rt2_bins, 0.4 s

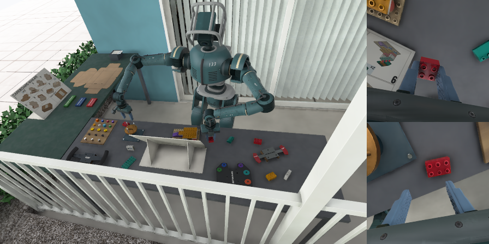R 430 -522 68, 0 0 -100, 5 -100 0, 62. L 407 156 94, 0 0 -100, -50 86 0, 30. Base. Camera 1177 515 1129, -57 -41 -71, -46 88 -13

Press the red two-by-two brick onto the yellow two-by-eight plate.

0 130 113 117 129 128 124 110 105 59 126 128 128 112 255 128 128 128
